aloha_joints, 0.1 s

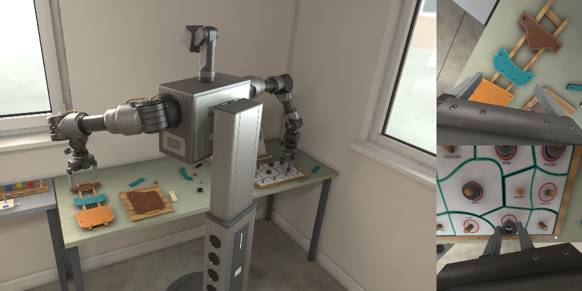R joints 14 90 -127 88 23 2 -79, -31 -679 59, 0 0 -100, -19 -98 0, 31. L joints 75 27 -96 70 -73 -8 133, 577 259 132, 0 0 -100, 0 -100 0, 110. Torso joints 841. Base. Camera -768 973 970, 55 -73 -41, -78 -62 5
[1.303, 0.466, -1.683, 1.224, -1.271, -0.145, 2.320, 1.00, 0.252, 1.572, -2.221, 1.541, 0.400, 0.028, -1.371, 0.28, 0.841, 0.000, 0.000, 0.000]

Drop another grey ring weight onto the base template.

[1.303, 0.466, -1.683, 1.224, -1.271, -0.145, 2.320, 1.00, 0.247, 1.559, -2.223, 1.529, 0.406, 0.027, -1.362, 0.00, 0.841, 0.000, 0.000, 0.000]
